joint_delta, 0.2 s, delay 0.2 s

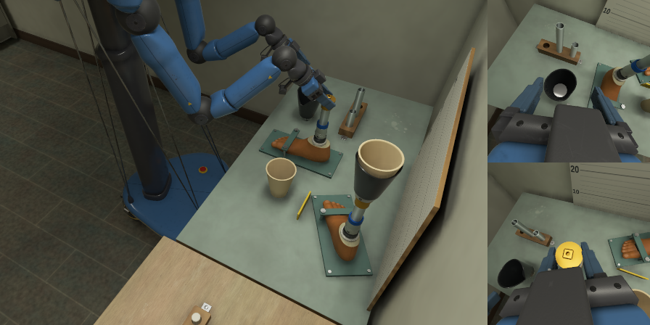R joints -13 16 115 -3 -86 3, 625 -98 286, 70 12 -70, 16 -99 0, 47. L joints -10 -2 128 0 -81 0, 537 134 238, 70 -12 -70, -18 -98 0, 94. Torso joints 637. Base. Camera 491 -1100 1044, -10 67 -74, 99 15 0

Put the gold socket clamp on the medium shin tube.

R501493493500513500490 L500501498500500500500 B500500500
